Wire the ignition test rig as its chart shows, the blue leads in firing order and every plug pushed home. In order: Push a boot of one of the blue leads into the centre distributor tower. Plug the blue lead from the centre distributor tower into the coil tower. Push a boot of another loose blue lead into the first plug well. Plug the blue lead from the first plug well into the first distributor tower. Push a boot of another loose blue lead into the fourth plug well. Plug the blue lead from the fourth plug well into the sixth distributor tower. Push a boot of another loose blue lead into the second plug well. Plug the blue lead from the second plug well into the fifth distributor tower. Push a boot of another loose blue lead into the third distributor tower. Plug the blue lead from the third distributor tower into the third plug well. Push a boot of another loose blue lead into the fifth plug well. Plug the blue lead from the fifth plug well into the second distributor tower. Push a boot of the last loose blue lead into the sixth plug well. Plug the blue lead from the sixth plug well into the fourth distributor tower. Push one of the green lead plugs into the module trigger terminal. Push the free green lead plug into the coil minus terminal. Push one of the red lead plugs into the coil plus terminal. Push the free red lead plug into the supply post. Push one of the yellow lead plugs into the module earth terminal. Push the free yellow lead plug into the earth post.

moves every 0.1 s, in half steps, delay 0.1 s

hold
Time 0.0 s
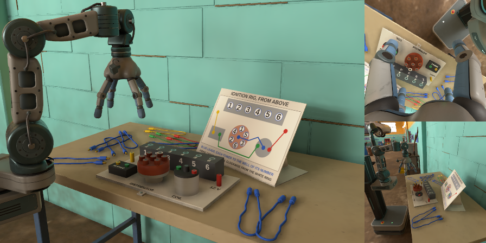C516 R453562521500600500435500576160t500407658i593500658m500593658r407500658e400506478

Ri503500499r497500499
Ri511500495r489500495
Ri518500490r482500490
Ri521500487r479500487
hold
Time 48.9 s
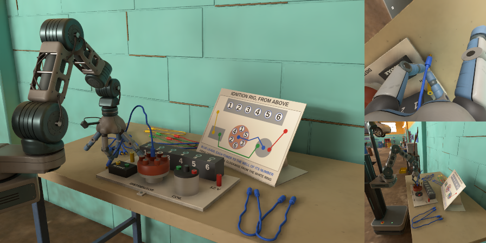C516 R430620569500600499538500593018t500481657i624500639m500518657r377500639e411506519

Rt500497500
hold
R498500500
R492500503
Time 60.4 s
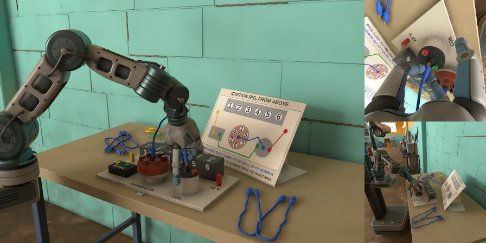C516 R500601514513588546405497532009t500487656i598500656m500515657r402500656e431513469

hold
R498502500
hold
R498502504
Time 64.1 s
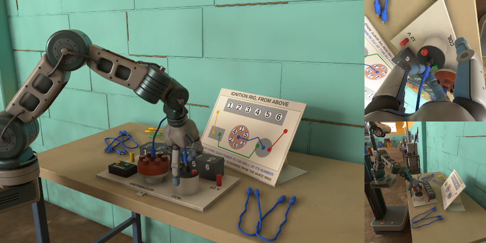C516 R500601515513588546405497532009t500486656i598500656m500515657r402500656e431513469

R498504500
R498506500
R498506498
R496506498
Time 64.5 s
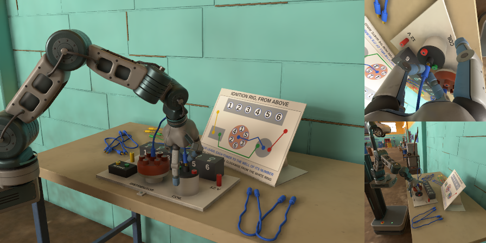C516 R500601515513588547405497532009t500486656i598500656m500515657r402500656e431513469

R496504500
R496502502
hold
R498500504
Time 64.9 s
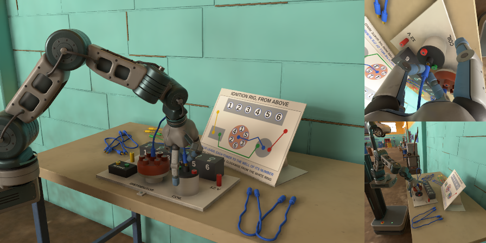C516 R500601514513588546405497532009t500486656i598500656m500514657r402500656e431513469

R497500506
R496502504
R496504500
R498506500
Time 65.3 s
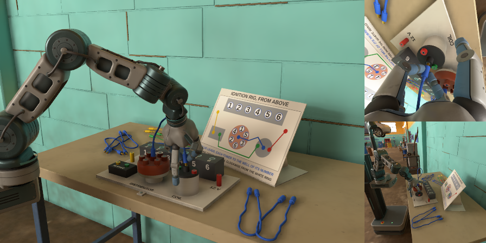C516 R500601515513588546405497532009t500486656i598500656m500515657r402500656e431513469

hold
R498508500
hold
R500504504
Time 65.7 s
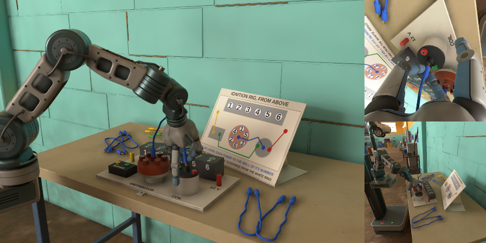C516 R500602515513588546405497532009t500486656i598500656m500515657r402500656e431513469

hold
R500504504
R500500504
R502502504
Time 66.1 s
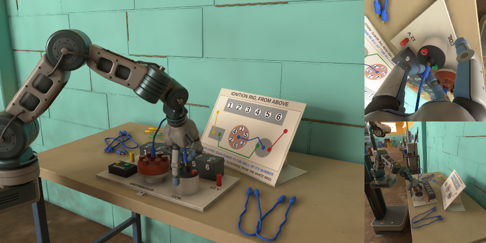C516 R500601515513588546405497533009t500486656i598500656m500515657r402500656e431513470

R502500504
R502498500
R504502500
R502504500
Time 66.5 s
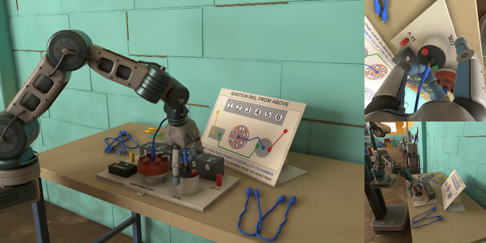C516 R500601515512588546405496532009t500486656i598500656m500515657r402500656e432514470

R502506500
R502508500
R502506498
hold
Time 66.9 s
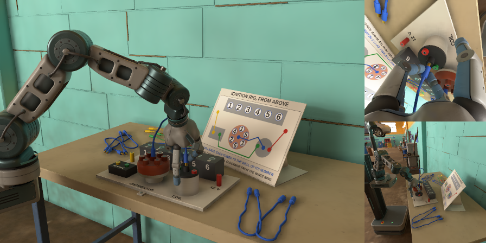C516 R500602515513588546405497532009t500487656i598500656m500515657r402500656e432514470

R503504494
R503502492
hold
R503500492
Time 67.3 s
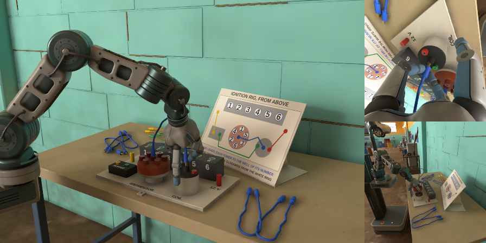C516 R500601515512588546405496532009t500487656i598500656m500515657r402500656e432514469

R503502492
R501502492
R501500494
R501502494
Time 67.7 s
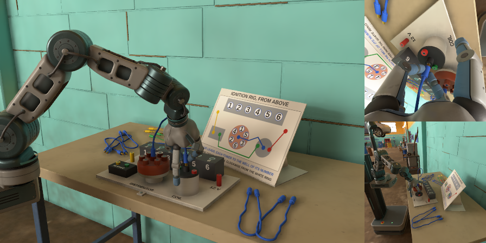C516 R500601514512588547405496532009t500486656i598500656m500515657r402500656e432514469

hold
R502506496
R502506496
R501506494
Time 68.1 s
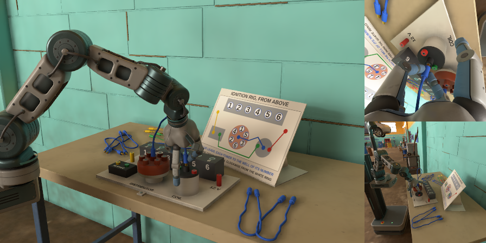C516 R500602514512588547405496532009t500486656i598500656m500515657r402500656e432514469

hold
R500502496
R498500496
R498502496
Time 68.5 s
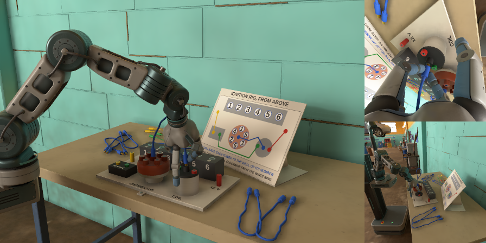C516 R500602514512588547405496532009t500486656i598500656m500514657r402500656e432513469

R496500498
R496500500t500518489
R496502502
R496504500
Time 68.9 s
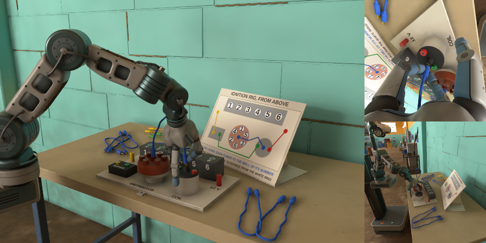C516 R500602514513588547405497532009t500486656i598500656m500515657r402500656e431513469

R498506500
R496506502
R496506500
R498506500
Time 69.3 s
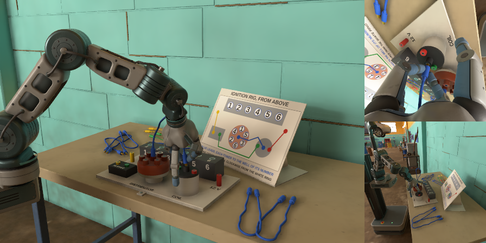C516 R500602514513588547405497532009t500487656i598500656m500515657r402500656e431513469

R500506500
hold
hold
hold
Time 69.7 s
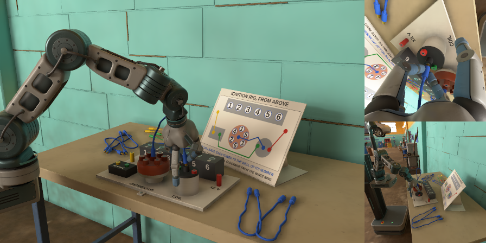C516 R500602514513588547405497532009t500487656i598500656m500515657r402500656e431513469

R498508500
R500508500502500500500
hold
R496506500
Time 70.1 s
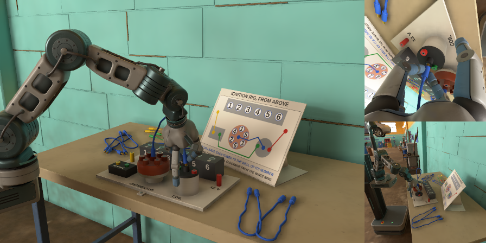C516 R500602514513587548405497532009t500487656i598500656m500515657r402500656e431513469

R494504499
R494502501
R496502504
R495500508
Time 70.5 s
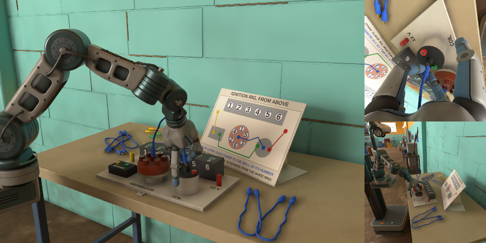C516 R500602514514587547405497532009t500487656i598500656m500515657r402500656e431513469

R496500502
R496504500
R498506500
hold
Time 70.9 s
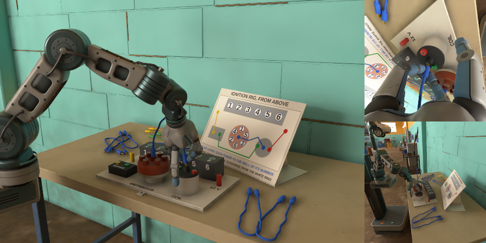C516 R500602514514587547405497532009t500487656i598500656m500515657r402500656e431513469

R498508500
R498506502
R497504506
R495504506
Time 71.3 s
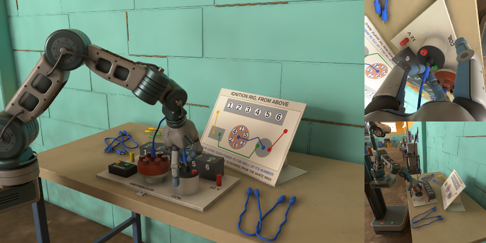C516 R500602515514587547405497532009t500487656i598500656m500515657r402500656e431513469

R495502508
R497500508
R499502506
R498504504
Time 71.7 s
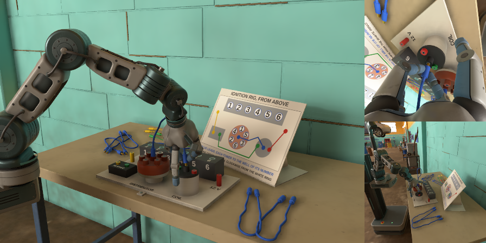C516 R500602515513587547405497533009t500487656i598500656m500515657r402500656e431513469

R498506502
hold
R500508502
R500506504
R499504506
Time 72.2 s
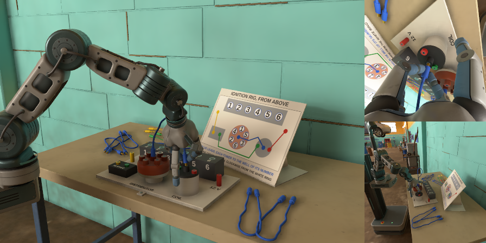C516 R500602515514587547405497532009t500487656i598500656m500515657r402500656e431513469

R500504504
hold
R500506502
hold
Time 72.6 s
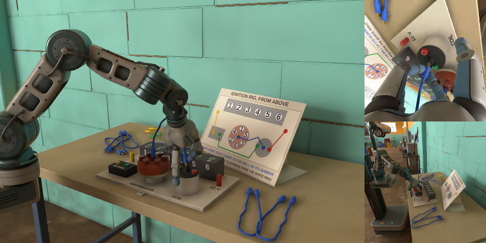C516 R500602515513587547405497532009t500487656i598500656m500515657r402500656e432513469

R500508502
R500506504
R502504504
hold
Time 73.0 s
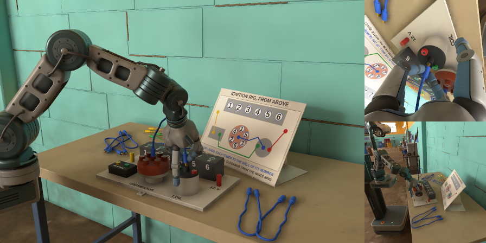C516 R500602515513587547405497532009t500487656i598500656m500515657r402500656e432513469

R502506502
hold
hold
hold
R502506502
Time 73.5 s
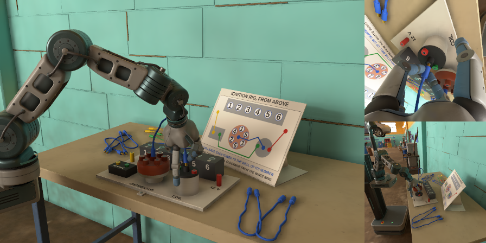C516 R500602515513587547405497532009t500487656i598500656m500515657r402500656e432513469

R506504503t500517491
hold
R506502503
R504500500
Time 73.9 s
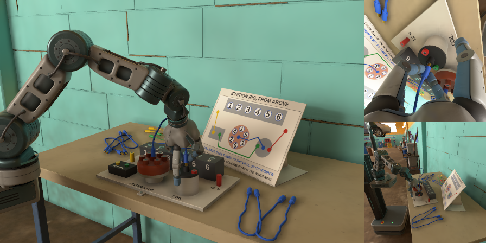C516 R501602515513587547405496532009t500487656i598500656m500515657r402500656e432514469

R502502500
R500504500
R500506500
R502508500
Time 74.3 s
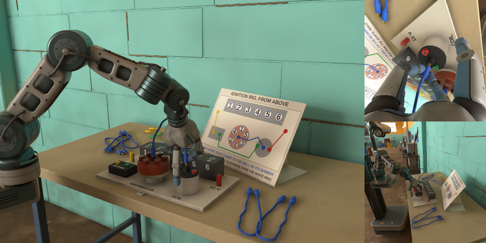C516 R500602515513587547405497532009t500487656i598500656m500515657r402500656e432514469

hold
R502506498
R504504496
R506504497
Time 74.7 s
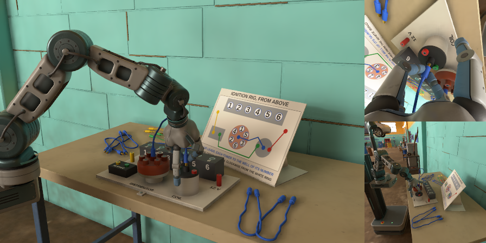C516 R501602515513587547405497532009t500487656i598500656m500515657r402500656e432514469

R505502494
R502502496
R500504500
hold
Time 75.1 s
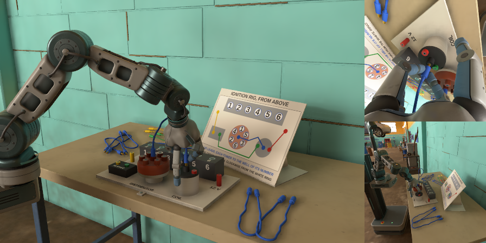C516 R500602515513587547405496532009t500487656i598500656m500515657r402500656e432514469

R502506500
hold
hold
R502494500
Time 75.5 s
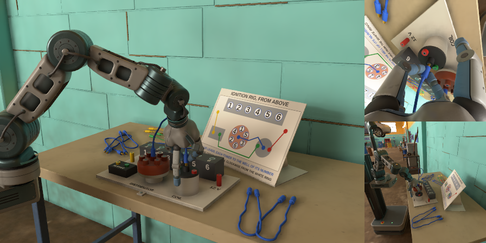C516 R500602515513587547405497532009t500487656i598500656m500515657r402500656e432514469

R502488498
R502484500
R500482500
hold
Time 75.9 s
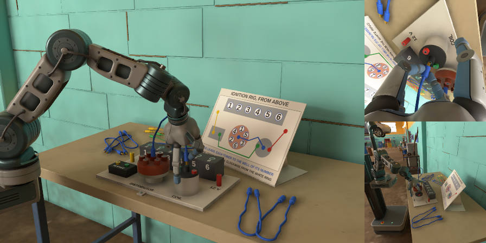C516 R501599515513587547405497532009t500486656i598500656m500515657r402500656e431513469

R500494500
hold
hold
hold
